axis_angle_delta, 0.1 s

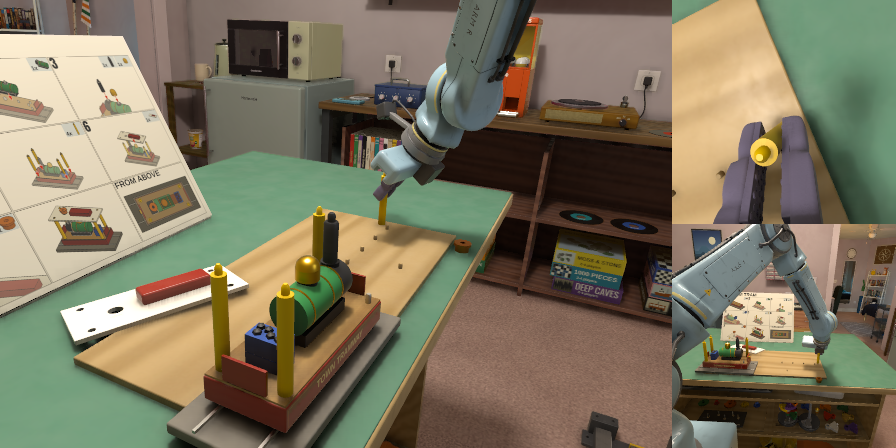R 584 -365 66, 56 -13 -82, -22 -98 0, 10. Camera 326 352 295, 40 -84 -36, -89 -45 4

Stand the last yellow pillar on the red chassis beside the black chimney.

position: 0.0 0.1 1.3; gripper: 0.5
